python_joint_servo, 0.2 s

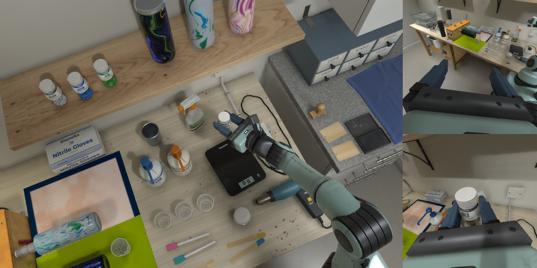R joints 62 -11 -21 118 138 27 32, 93 -716 341, 40 -87 -28, -91 -42 0, 41. L joints 10 -25 -21 103 44 89 77, 244 270 469, 48 -79 -38, -87 -47 -14, 94. Torso joints 328. Camera 265 -282 1290, -9 -40 -91, -92 38 -7
right.servo_j([1.079, -0.185, -0.362, 2.052, 2.404, 0.468, 0.565])
right.gripper.move(0.041)
left.servo_j([0.167, -0.431, -0.370, 1.798, 0.772, 1.548, 1.340])
left.gripper.move(0.094)
torso.move(0.328)

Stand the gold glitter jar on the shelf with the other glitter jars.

right.servo_j([0.967, -0.264, -0.386, 1.904, 2.218, 0.231, 0.766])
right.gripper.move(0.037)
